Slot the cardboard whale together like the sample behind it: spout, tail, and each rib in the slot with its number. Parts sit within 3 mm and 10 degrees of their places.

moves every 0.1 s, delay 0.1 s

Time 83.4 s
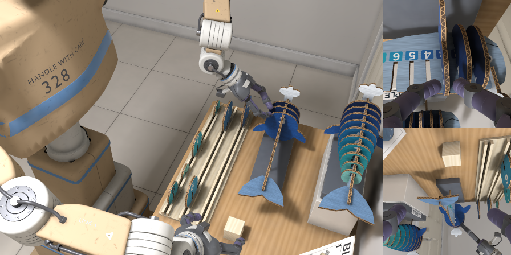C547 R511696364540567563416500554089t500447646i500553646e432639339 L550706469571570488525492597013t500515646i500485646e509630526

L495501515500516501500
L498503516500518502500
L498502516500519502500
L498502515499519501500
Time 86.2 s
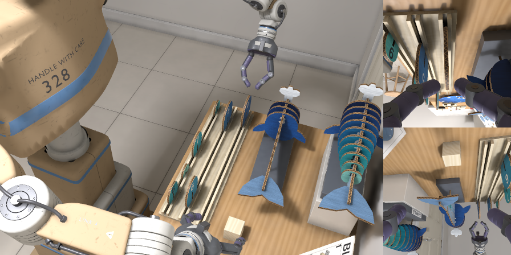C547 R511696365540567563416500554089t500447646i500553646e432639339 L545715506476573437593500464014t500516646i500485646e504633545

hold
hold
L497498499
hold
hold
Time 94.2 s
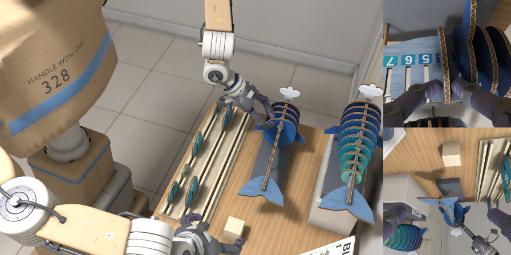C547 R511696364540567563416500554089t500447646i500553646e432639339 L553710461570571492520491598009t500513646i500488646e509629512

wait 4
L499499502
hold
L499499502
Lt500502501
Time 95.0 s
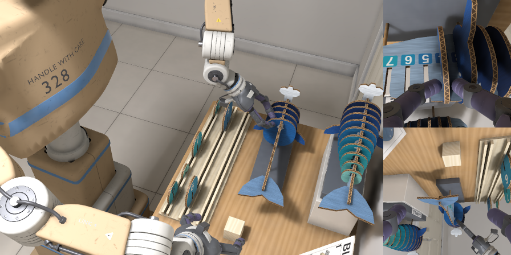C547 R511696364540567563416500554089t500447646i500553646e432639339 L553710461570571492520491598010t500513646i500487647e509629512

hold
L498498502
L493493502
L488487504500501499500t500504501i500498500
L485486507500504500500t500503500
L484489510500509501500t500501500
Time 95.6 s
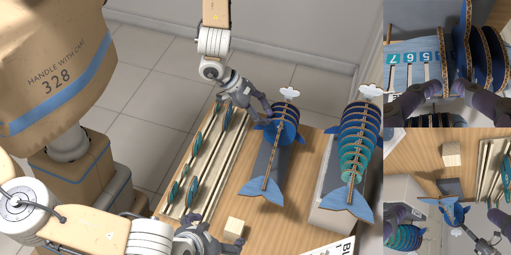C547 R511696364540567563416500554089t500447646i500553646e432639339 L549707463570571490523491597014t500516647i500486647e509627514

L487495513500514501500
L491501516500517501500
L493503517500518501500
L493503516499518501500
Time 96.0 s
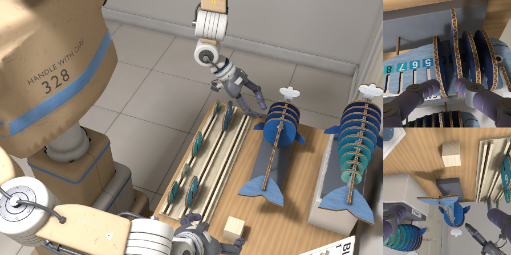C547 R511696365540567563416500554089t500447646i500553646e432639339 L545707468564572475544491589015t500516646i500485647e508626533

L493503516499519501500e487503552
L493502515499519501500e482503545
L494502515499519501500e481508542
L494503515499519501500e479513537
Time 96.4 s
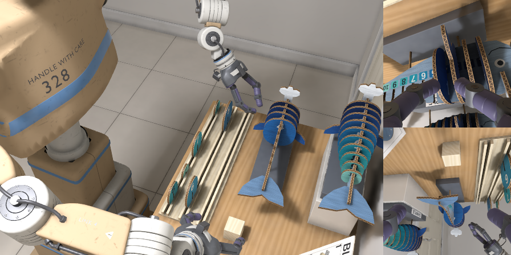C547 R511696365540567563416500554089t500447646i500553646e432639339 L542709474554573459566493574015t500516646i500485647e500628553

L494502515499519501500
L494503516500519501500
L494503515500519501500
L494503515500518501500
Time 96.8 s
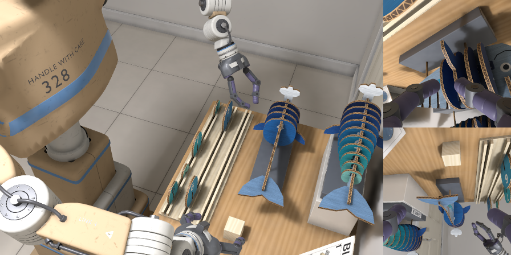C547 R511696365540567563416500554089t500447646i500553646e432639340 L539710480540574445584494554015t500516646i500485647e493631565

L493503515499518501500
L493503514499518501500
L493503514500518501500
L494502514500518501500
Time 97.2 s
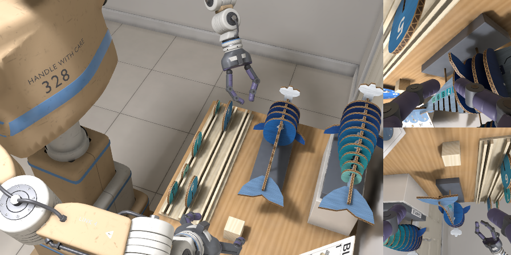C547 R511696365540567563416500554089t500447646i500553646e432639340 L536712486523573436595496530015t500516646i500485647e489631569

L494503514500518502500
L494503514500518502500
L493502514500518501500
L493502514500519501500
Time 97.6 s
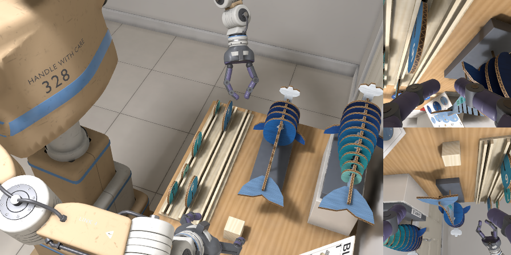C547 R511696365540567563416500554089t500447646i500553646e432639340 L533714492504573432600498503015t500516646i500485647e490631568

L493503514500519501500
L494503512500518501500e511504484
L494503512500517501500
L494502511500515501500
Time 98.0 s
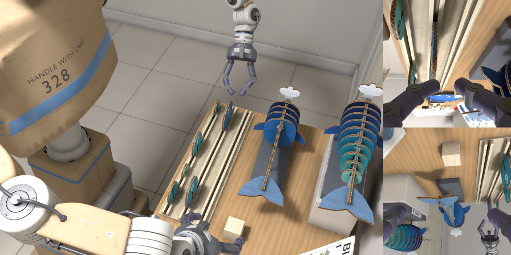C547 R511696365540567563416500554089t500447646i500553646e432639340 L531716498484573433597499477015t500516646i500485647e494631563

L495501508500512501500
L496500505500508500500
hold
L498498500501501500500
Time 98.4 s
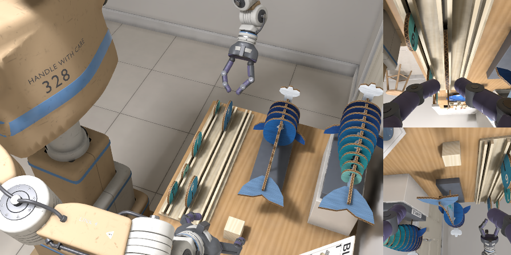C547 R511696365540567563416500554089t500447646i500553646e432639339 L529717501476573436593500464015t500516646i500485647e497631559

hold
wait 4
L498498499
hold
hold
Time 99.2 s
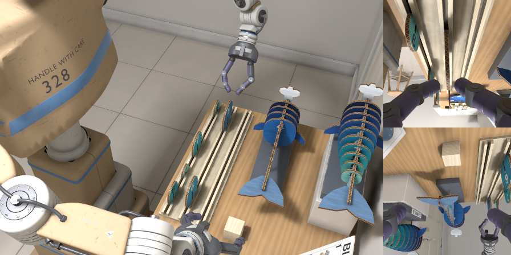C547 R511696365540567563416500554089t500447646i500553646e432639339 L529717501475573436593500464015t500516646i500485647e497631558

hold
L496504494
L494510488
L494513486
L494511488t500494500i500506500
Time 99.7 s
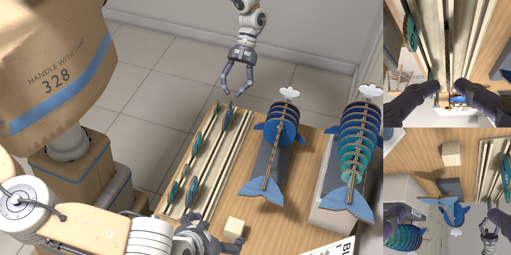C547 R511696365540567563416500554089t500447646i500553646e432639339 L528720498475573436593500464015t500516646i500485647e498633557

L495507492
L497503496t500494500
Lt500494500i500506500
Lt500496500i500506500
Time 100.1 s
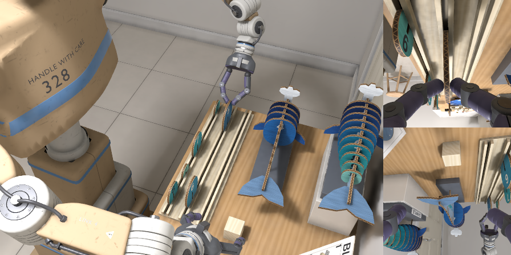C547 R511696365540567563416500554089t500447646i500553646e432639339 L527723495475573436593500464004t500510647i500489647e498635556

Lt500495498i500508497
Lt500491495i500515492
L499497499t500487492i500520488
L499490499
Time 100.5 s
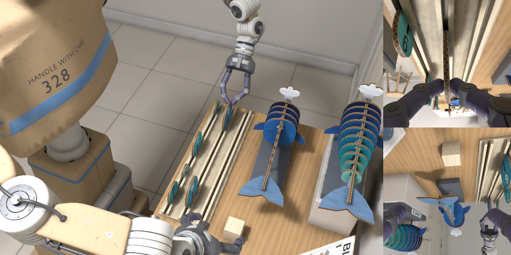C547 R511696365540567563416500554089t500447646i500553646e432639339 L527723495475573436593500464001t500509646i500492647e498635556

L499483499499499500500t500486493i500520490
L499480495499494500500t500486494
L501481490500489500500
L502481487500485500500
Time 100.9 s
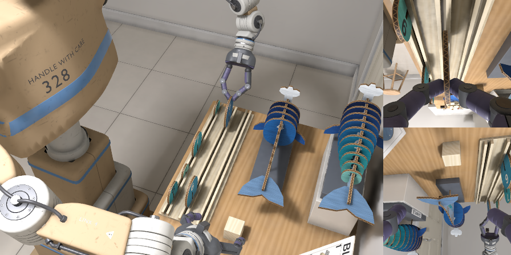C547 R511696365540567563416500554089t500447646i500553646e432639339 L528716493481573434596500472000t500508646i500492646e496632561

L503481485500483500500
L503481484500482500500
L503481484500482500500
L503481484500482500500
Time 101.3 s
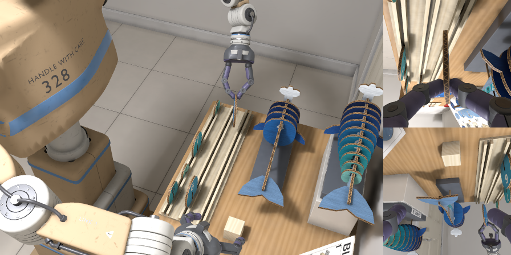C547 R511696365540567563416500554089t500447646i500553646e432639340 L530709486498573432600500498000t500508646i500491646e491631566

L503481484500482500500
L503481484499481500500
L503481484499482500500
L503481483500482500500
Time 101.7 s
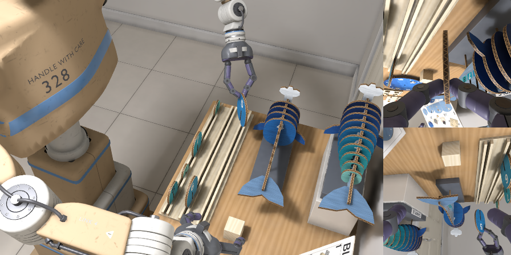C547 R511696365540567563416500554089t500447646i500553646e432639340 L533701480517573433597501525000t500508646i500491646e489630568

L503481483500482500500
L503482483500482499500
L502482484500482500500
L503481483500482500500
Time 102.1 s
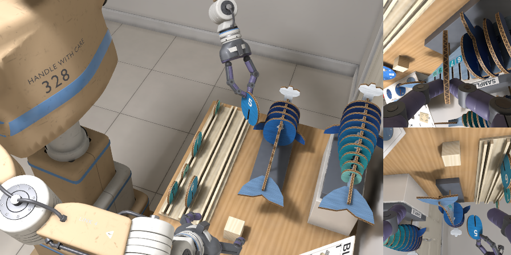C547 R511696365540567563416500554089t500447646i500553646e432639340 L535694473534573440587500550000t500508646i500491646e492628565

L503481483500482500500
L503481483500482500500
L503482484501482500500
L503482483501482500500e519478458
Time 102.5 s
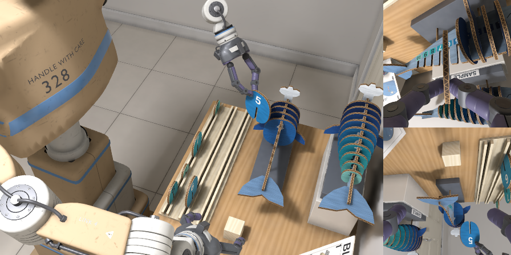C547 R511696365540567563416500554089t500447646i500553646e432639340 L538687466548573451571500571000t500508646i500491646e500623554

L504482483500482500500
L508486484500481500500
L513491485500481500500
L518497485500482500500
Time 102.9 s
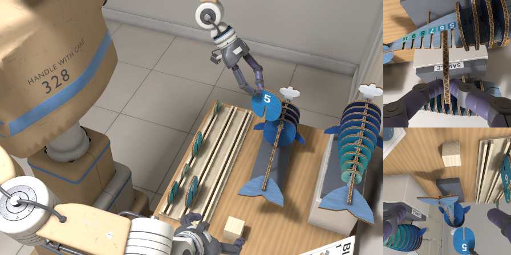C547 R511696365540567563416500554089t500447646i500553646e432639339 L542681460559573466550500587000t500508646i500491646e506614535

L520503488500484500500
L517505492500488500500
L512504496500492499500
L505501499500496499500
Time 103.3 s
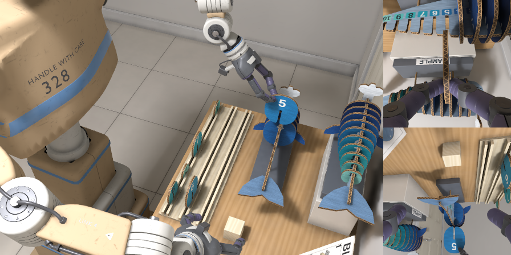C547 R511696364540567563416500554089t500447646i500553646e432639339 L550683456564573477533500594000t500508646i500491646e508615522

hold
hold
hold
L499499500
hold
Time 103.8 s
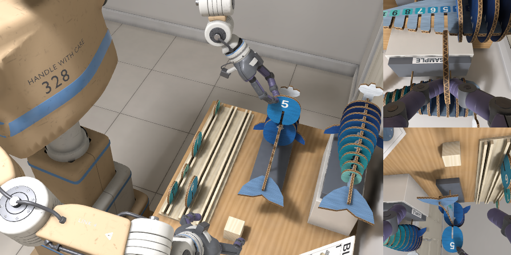C547 R511696364540567563416500554089t500447646i500553646e432639339 L551683456565573478532500595000t500508646i500491646e508615521

L499502501
L499505502
L499508502499501500500
L499512501
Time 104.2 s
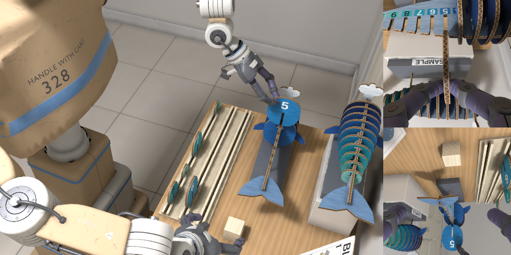C547 R511696364540567563416500554089t500447646i500553646e432639339 L551686456565573477532500595000t500508646i500491646e508616522

L499520501e502511498
L498527501
L498531500
L498533501
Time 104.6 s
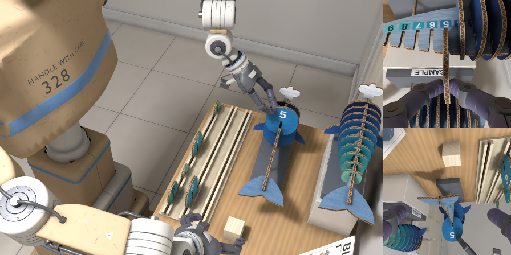C547 R511696364540567563416500554089t500447646i500553646e432639339 L551697456565573477533501595000t500508646i500491646e509623522

L499526501501499499500
L499519500502497499500
L498515499504494498500
L497514499505492498500
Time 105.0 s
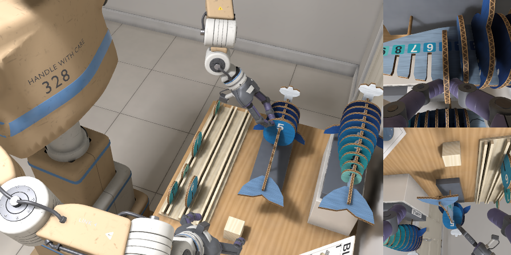C547 R511696365540567563416500554089t500447646i500553646e432639339 L551707456567572483528497596000t500508646i500491646e509629516

L498510499505493498500
L499507499504495498500
L499503500502497499500
L499501501
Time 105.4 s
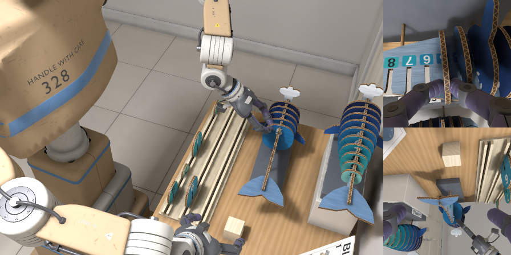C547 R511696364540567563416500554089t500447646i500553646e432639339 L551711455569572492521491597000t500508646i500492646e509633508

hold
hold
hold
hold
L499498502
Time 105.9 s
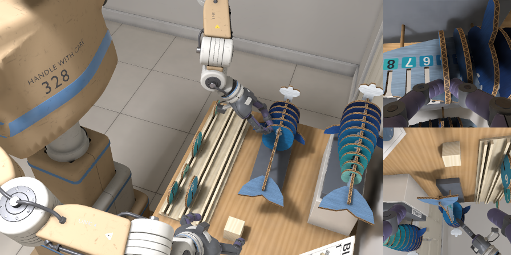C547 R511696364540567563416500554089t500447646i500553646e432639339 L551711455569572492521491597000t500509646i500492646e509633508

L500498503
hold
hold
L499499501
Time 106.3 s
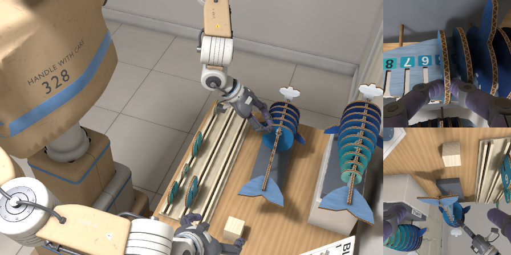C547 R511696364540567563416500554089t500447646i500553646e432639339 L551711456569572492521491597000t500509646i500492646e509633508

hold
Lt500493497i500510496
Lt500500501i500501500
Lt500502500i500498500
Lt500504500i500496500
Lt500504499i500496500
